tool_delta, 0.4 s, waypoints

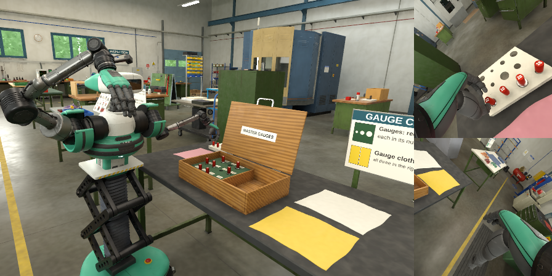R -276 132 854, 0 100 0, 75 0 -66, 96, tips 15 -12 123, 21 106 124, 4 106 125, -13 107 122, -28 104 102. L 66 497 1908, 0 100 -1, -82 0 -57, 26, tips 15 -27 124, 23 -67 125, 6 -67 125, -10 -40 66, -22 -39 59. Base. Camera 573, 1 25 97, 100 -3 0

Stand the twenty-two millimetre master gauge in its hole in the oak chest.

R500500500 L501501524t500500500i500500501m500501500r500500500l500500500 B500500500
